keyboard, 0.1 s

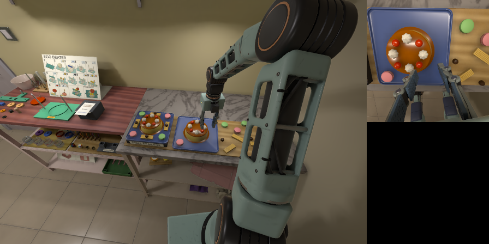R 129 565 519, 0 100 -1, 99 0 16, 50. Base. Camera 694, 0 72 69, 100 0 0

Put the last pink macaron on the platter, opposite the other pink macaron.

> d21 f5 w5
